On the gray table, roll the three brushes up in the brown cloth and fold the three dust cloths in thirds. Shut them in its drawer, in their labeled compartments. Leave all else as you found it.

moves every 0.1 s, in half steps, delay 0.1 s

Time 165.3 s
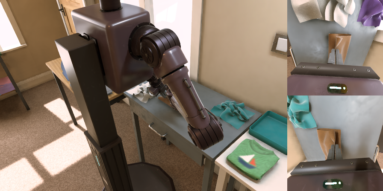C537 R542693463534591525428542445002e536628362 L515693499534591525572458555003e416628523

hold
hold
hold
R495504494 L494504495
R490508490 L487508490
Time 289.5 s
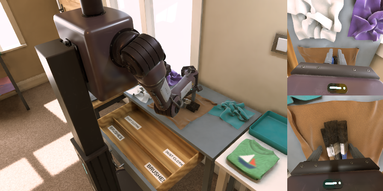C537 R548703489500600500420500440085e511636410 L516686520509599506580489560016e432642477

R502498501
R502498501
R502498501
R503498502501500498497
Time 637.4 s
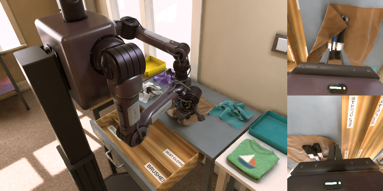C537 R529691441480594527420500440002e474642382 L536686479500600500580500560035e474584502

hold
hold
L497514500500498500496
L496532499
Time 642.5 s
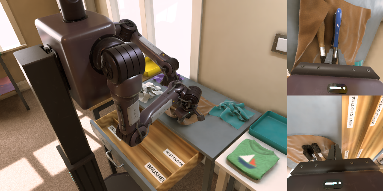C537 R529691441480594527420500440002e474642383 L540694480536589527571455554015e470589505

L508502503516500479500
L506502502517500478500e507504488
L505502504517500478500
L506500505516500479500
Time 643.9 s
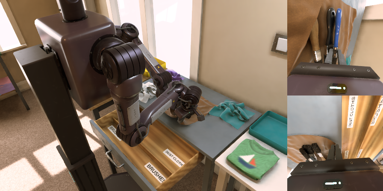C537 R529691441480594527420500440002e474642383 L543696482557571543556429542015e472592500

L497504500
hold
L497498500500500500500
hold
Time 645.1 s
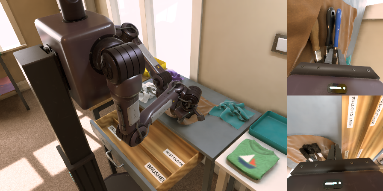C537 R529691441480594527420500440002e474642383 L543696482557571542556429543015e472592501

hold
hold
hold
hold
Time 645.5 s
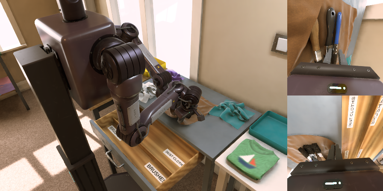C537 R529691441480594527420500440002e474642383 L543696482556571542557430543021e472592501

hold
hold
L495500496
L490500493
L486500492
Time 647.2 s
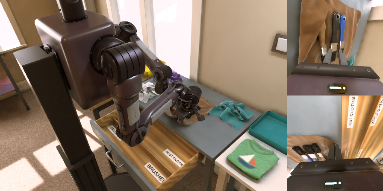C537 R529691441480594527420500440002e474642383 L537692478547580536564441548021e469591505

L494486498489500514500e500486507
L496490499487500517500e502486504
L499494502484500521500
L500496503483500522500
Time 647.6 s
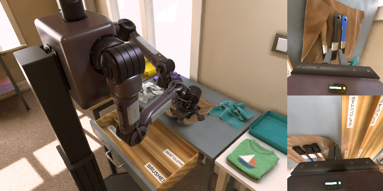C537 R529691441480594527420500440002e474642383 L536689478537588529570453553021e469588507

L500498503484500521500
L502498501484500521500
L502496501483500522500
L500496503483500522500
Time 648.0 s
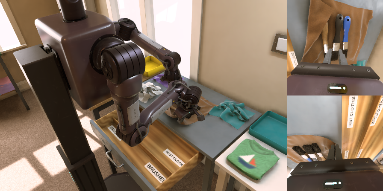C537 R529691441480594527420500440002e474642383 L537689478522596517577472558021e470587507

L499496502484498521500
L500496500484500521500
L499494502484500521500
L499494502490500513500
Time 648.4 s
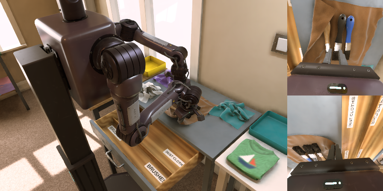C537 R529691441480594527420500440002e474642383 L538688479504600503580495560021e473588500

hold
L497498500
hold
hold
hold
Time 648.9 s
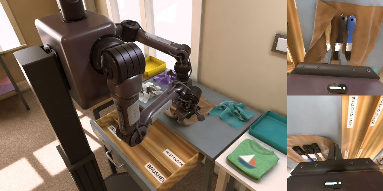C537 R529691441480594527420500440002e474642383 L538688479500600501580500560021e474588499

hold
Le495522496
Le488540496
Le486542495
Le489538492
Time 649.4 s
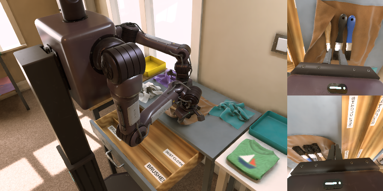C537 R529691441480594527420500440002e474642382 L538688479500600501580500560021e472594499

Le488538489
Le488536486
Le489534484
L498498499e491534483
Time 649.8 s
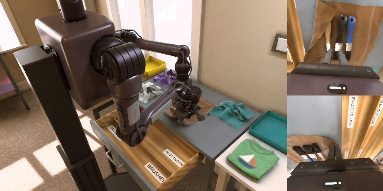C537 R529691441480594527420500440002e474642383 L538688479500600500580500560021e469602497

Le489532482
Le489530482
Le489530479
Le489530479
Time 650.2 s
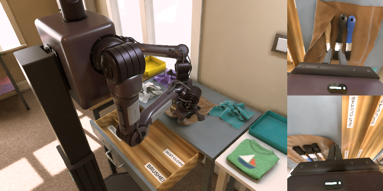C537 R529691441480594527420500440002e474642382 L538688479500600500580500560021e466610493

Le490526477
Le488526476
Le487526475
Le488528473
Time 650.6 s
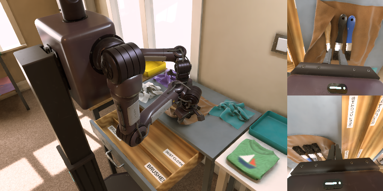C537 R529691441480594527420500440002e474642383 L538688479500600500580500560021e464614490

Le486528472
Le483526472
L498498499e482526471
L499500502501498498512e483524477
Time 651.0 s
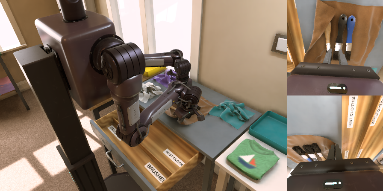C537 R529691441480594527420500440002e474642383 L538688479500600500580500560021e460621483

L510504510e498504496
L524510521500496500500
L532512527500492500500
L532512527500492497500
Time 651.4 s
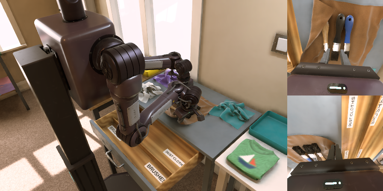C537 R529691441480594527420500440002e474642383 L541690482499600500578501562033e462620482

L532512524500494497500
L529514525498494499500
L523520520501494498500
L514528511501496498500
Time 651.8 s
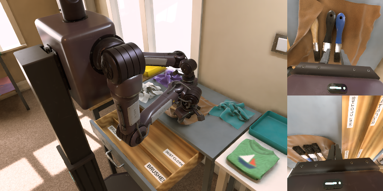C537 R529691441480594527420500440002e474642382 L548693487500600499575501566033e467613484

L505520504
L499504502
hold
hold
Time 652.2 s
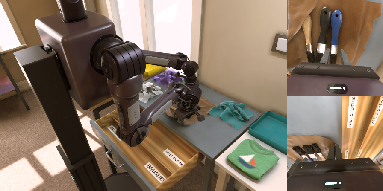C537 R529691441480594527420500440002e474642382 L551697489500600500574500567033e470609483

hold
L496498499
L496500499
L496504499
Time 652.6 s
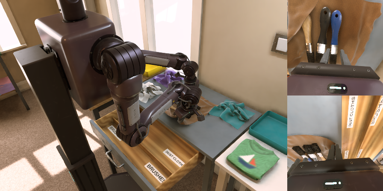C537 R529691441480594527420500440002e474642382 L550698489500600500574500567033e470609483

L497508498
L494508498
L496506499
L494508501
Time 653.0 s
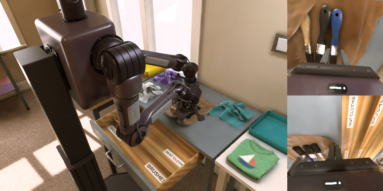C537 R529691441480594527420500440002e474642382 L550700488500600500574500567033e471608482

L496508499
L494508498
L496506499
hold
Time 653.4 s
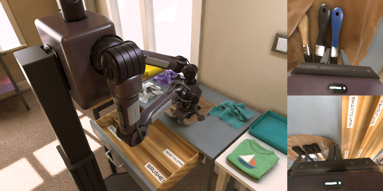C537 R529691441480594527420500440002e474642382 L551702489500600500574500567033e472607481

hold
hold
hold
hold
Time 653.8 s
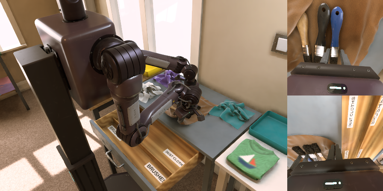C537 R529691441480594527420500440002e474642382 L551703489500600500574500567033e472607481

L491496498
L490496500
hold
hold
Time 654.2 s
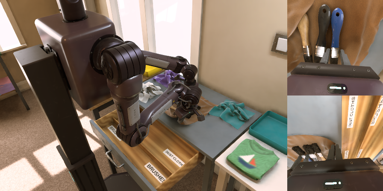C537 R529691441480594527420500440002e474642382 L550703489500600500574500567033e471608482

hold
L495496496500500500497
hold
hold
L494496501501500498497
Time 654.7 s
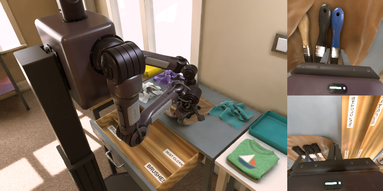C537 R529691441480594527420500440002e474642382 L550702488500600500574500567030e471608482

hold
L494496501500500500497
hold
hold
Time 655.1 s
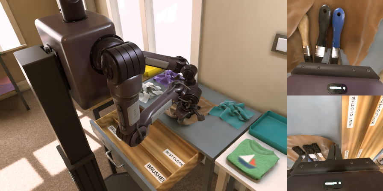C537 R529691441480594527420500440002e474642382 L550702489500600500574500567027e471609482

L496496499500500500497
hold
hold
hold
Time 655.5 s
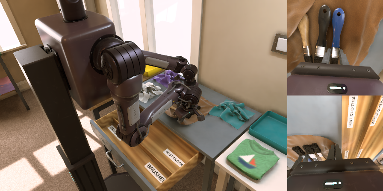C537 R529691441480594527420500440002e474642382 L550702489500600500574500567027e471608482

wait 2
L494498495500504500500
L493498492500508500500e491510498
L489498492e486520499
L485498493500504500500
L485498493
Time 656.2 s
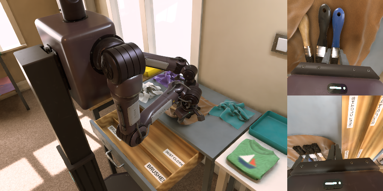C537 R529691441480594527420500440002e474642382 L549702487500600500577500564027e469611482

L485498493500504500500
L486498492
L486498492498504499500
L488498493
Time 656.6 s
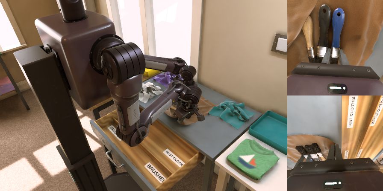C537 R529691441480594527420500440002e474642383 L547702486500600500579500562027e465615483

L488498493500502500500
L491498496
L494498498
hold
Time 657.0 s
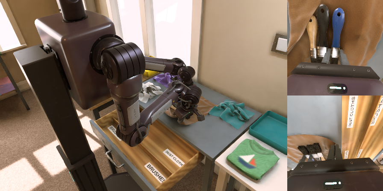C537 R529691441480594527420500440002e474642383 L545702485500600500579500561027e464617483

hold
hold
hold
L498498499
L500498500
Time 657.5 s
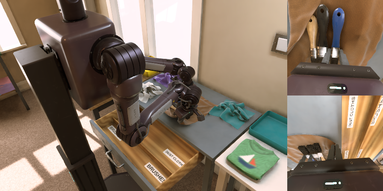C537 R529691441480594527420500440002e474642383 L545702485500600500579500561027e464617483

hold
hold
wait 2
L497490500
L497480500501502498500
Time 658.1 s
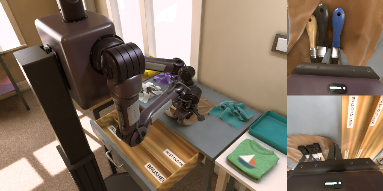C537 R529691441480594527420500440002e474642383 L546702485500600500579500561027e465616482

L499476502
L497476500
L488480493
L478488486
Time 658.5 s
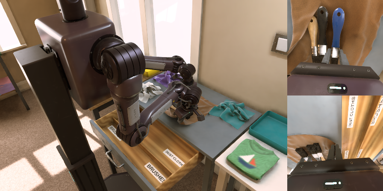C537 R529691441480594527420500440002e474642383 L546698485501600500580499560027e462619483

L475490481
L475490481
L476496482
L478502486
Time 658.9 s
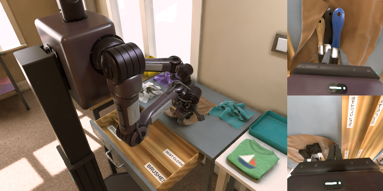C537 R529691441480594527420500440002e474642382 L541696481501600500580499560027e457624481

L478502486
L481502485499498502500
L487500490
L495498496500500500500
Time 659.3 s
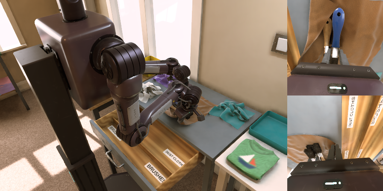C537 R529691441480594527420500440002e474642383 L537697478500600500579500561027e454626480

hold
hold
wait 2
L497500498
L497502498
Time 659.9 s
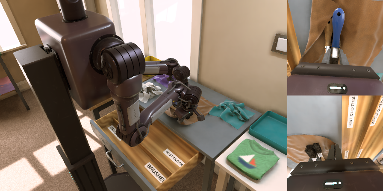C537 R529691441480594527420500440002e474642383 L537697478500600500579500561027e454626480

L497504500
L497504500
L497502500
L497502500
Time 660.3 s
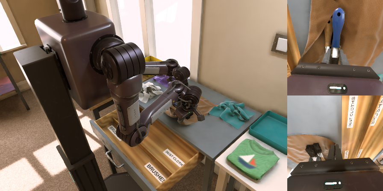C537 R529691441480594527420500440002e474642383 L537698478500600500579500561027e454626480

L498502499
hold
hold
hold
L497502500500500500509
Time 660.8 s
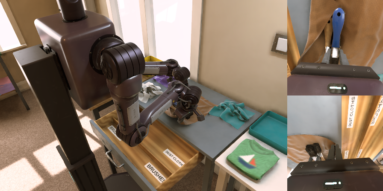C537 R529691441480594527420500440002e474642383 L537699478500600500579500561027e455626480

hold
hold
hold
hold
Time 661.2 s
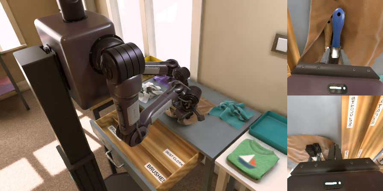C537 R529691441480594527420500440002e474642383 L537699478500600500579500561036e455626480

hold
hold
hold
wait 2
L498470499
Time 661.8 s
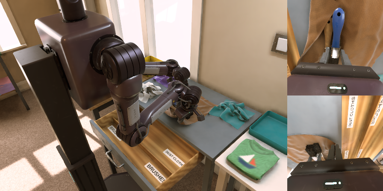C537 R529691441480594527420500440002e474642383 L537699478500600500579500561036e455626480

L498446499
L498458499
L496486499
hold
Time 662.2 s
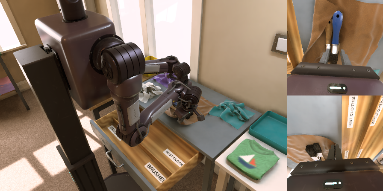C537 R529691441480594527420500440002e474642383 L537692478500600500579500561036e455627478

hold
hold
L477492520501500498500
L457486537502502494500
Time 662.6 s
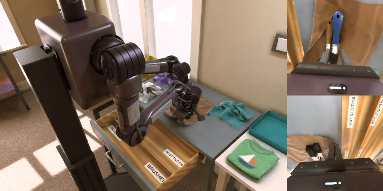C537 R530691441480594527420500440002e474642383 L536691479501600501579499561036e453628478

L448486546503502492500
L449488547504500495500
L448494548e460524487
L447502550e458524483
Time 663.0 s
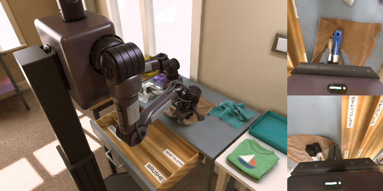C537 R529691441480594527420500440002e474642383 L526689488505600502580495560036e445633477

L444504550
L448504548
L467502527
L488500509
